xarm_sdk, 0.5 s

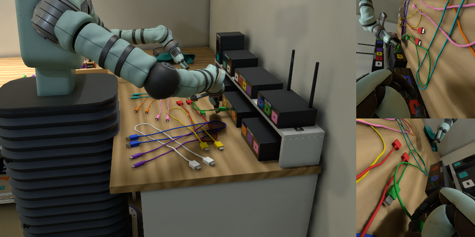R 538 -37 25, 27 4 -96, 14 99 8, 0, tips 14 31 90, 16 44 92, 5 37 53. L 487 330 72, 52 8 -85, -17 99 0, 7, tips 14 -25 90, 15 -54 91, 5 -36 63. Base. Camera 233 -1137 531, 13 90 -43, 99 -15 -2
right.set_servo_cartesian([538.0, -37.3, 25.1, 175.3, 15.0, 170.9])
right.set_gripper_position(0)
right.move_thumb(14.0, 30.8, 90.2)
right.move_index(15.8, 44.1, 92.1)
right.move_middle(5.2, 37.4, 52.5)
left.set_servo_cartesian([486.9, 330.1, 71.6, -179.7, 31.9, -170.2])
left.set_gripper_position(77)
left.move_thumb(14.4, -25.3, 90.3)
left.move_index(15.0, -54.0, 91.4)
left.move_middle(4.8, -36.3, 62.7)
base.move(0.0, 0.0, 0.0)

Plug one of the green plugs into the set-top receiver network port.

right.set_servo_cartesian([548.8, -38.3, 25.0, 175.4, 15.1, 170.8])
right.move_thumb(15.8, 38.0, 87.0)
right.move_index(17.4, 36.1, 87.1)
right.move_middle(5.2, 37.5, 52.5)
left.set_servo_cartesian([486.4, 330.2, 71.9, -179.7, 31.9, -170.2])
left.set_gripper_position(79)
left.move_thumb(14.5, -25.3, 90.3)
left.move_index(14.9, -54.2, 91.5)
left.move_middle(4.8, -36.4, 62.8)
